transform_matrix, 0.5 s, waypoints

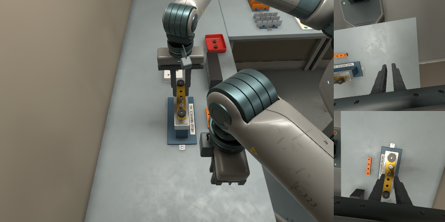R 636 -27 176, 0 0 -100, 100 0 0, 28. L 564 287 240, 0 -1 -100, 0 100 -1, 16. Base. Camera 647 477 729, 5 -61 -79, -100 -1 -5
right matrix: 0.004 1.000 -0.002 0.636 1.000 -0.004 -0.003 -0.027 -0.003 -0.002 -1.000 0.176; gripper: 0.028
left matrix: -1.000 0.002 0.001 0.564 0.002 1.000 -0.006 0.287 -0.001 -0.006 -1.000 0.240; gripper: 0.016
base: 0.000 0.000 0.000

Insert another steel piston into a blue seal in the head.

right matrix: 0.004 1.000 -0.003 0.667 1.000 -0.004 -0.002 -0.218 -0.002 -0.003 -1.000 0.195
left matrix: -1.000 0.002 0.001 0.564 0.002 1.000 -0.005 0.286 -0.001 -0.005 -1.000 0.240
